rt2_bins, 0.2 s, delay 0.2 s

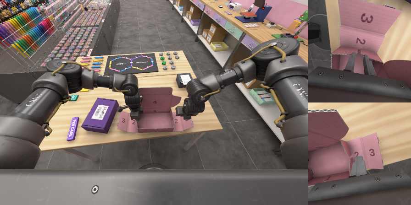R 465 -175 112, 31 1 -95, 2 -100 0, 0. L 465 109 73, 0 0 -100, 100 1 0, 24. Base. Head 0 54. Camera 121 0 714, 59 0 -81, 0 -100 0

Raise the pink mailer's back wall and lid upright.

0 136 100 118 128 115 128 254 128 128 128 128 128 128 198 128 128 128 128 128
